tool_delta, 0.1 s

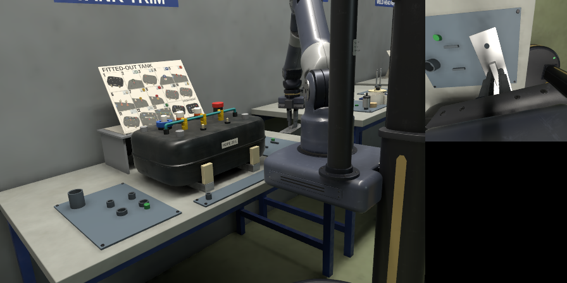R 322 326 1391, 0 100 0, 82 0 -58, 13. Base. Camera 447, -2 26 96, 100 7 0

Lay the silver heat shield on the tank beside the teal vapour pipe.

R485494448500500502488 B500500500
